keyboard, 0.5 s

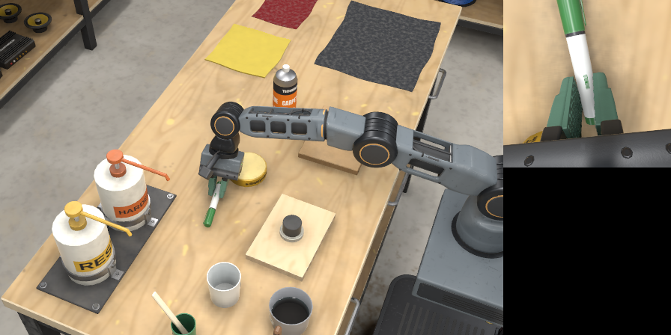R -88 1243 1061, -16 93 -32, -97 -9 22, 16. Camera 1266, 0 74 67, 100 0 0

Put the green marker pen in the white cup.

> d9 r35 s10 i3 q2 j1 x16
